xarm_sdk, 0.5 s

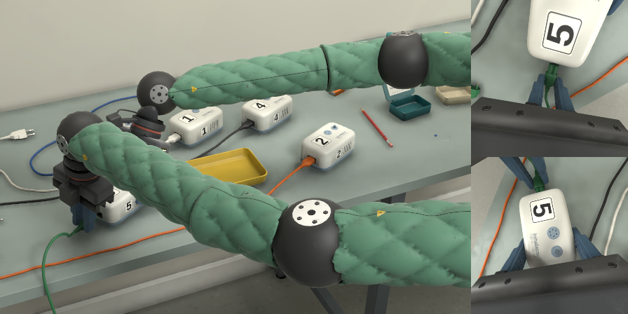R 1079 58 33, 14 55 -82, 97 -25 0, 75. L 1106 175 33, 14 -3 -99, -96 24 -15, 19. Camera 439 1069 927, 30 -77 -57, -93 -37 0
right.set_servo_cartesian([1079.0, 58.5, 33.4, -180.0, -34.7, 75.8])
right.set_gripper_position(578)
left.set_servo_cartesian([1106.1, 174.8, 33.2, -171.5, 0.3, -103.9])
left.set_gripper_position(148)

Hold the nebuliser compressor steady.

right.set_servo_cartesian([1078.8, 58.6, 30.3, -180.0, -34.4, 75.8])
right.set_gripper_position(500)
left.set_servo_cartesian([1106.3, 172.5, 33.9, -171.5, 0.3, -104.0])
left.set_gripper_position(0)
